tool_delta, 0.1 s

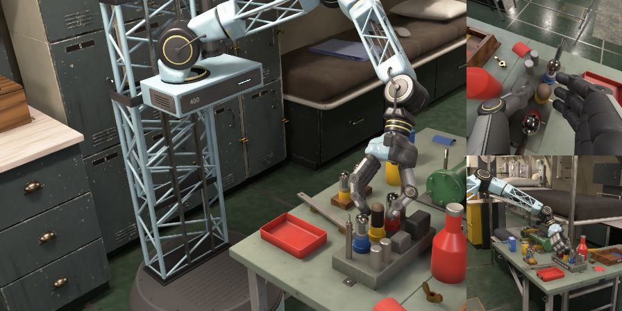R 266 708 1080, -35 73 -58, -87 -4 49, 38, tips 0 -32 176, 30 29 178, 0 30 178, -30 30 178. Camera 826, -4 45 89, 100 9 0

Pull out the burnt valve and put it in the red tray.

R500500500500500500499t500501500i500500500m500499500r500500500
